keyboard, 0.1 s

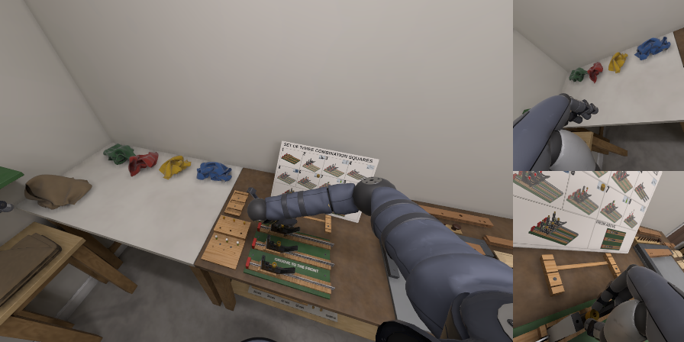R 106 666 408, 6 100 4, 90 -7 44, 3, tips 16 34 124, 16 59 125, 7 45 63, -10 43 56, -22 41 51. L -437 268 141, 0 100 0, 24 0 -97, 96, tips 15 12 123, 21 -106 124, 4 -106 125, -13 -107 122, -28 -104 102. Base. Camera 747, 0 68 74, 100 0 0

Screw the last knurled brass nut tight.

R> z2 thumb 1 -1 0 index 0 1 0
